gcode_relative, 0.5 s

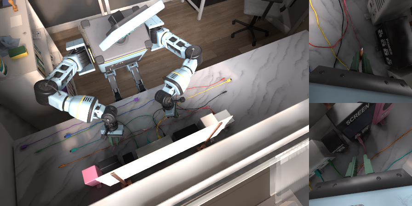R 611 -244 86, 38 -18 -91, -43 -90 0, 19. L 592 158 71, 21 37 -91, 86 -50 0, 9. Base. Camera 982 -166 1069, -45 21 -87, 42 91 0

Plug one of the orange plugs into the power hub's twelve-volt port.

T1 G91 G1 X-17.3 Y-136.0 Z-0.8 A-0.2 B-0.6 C-31.4 S19.2
T2 G91 G1 X11.6 Y10.3 Z1.0 A0.1 B0.0 C-31.8 S0.0
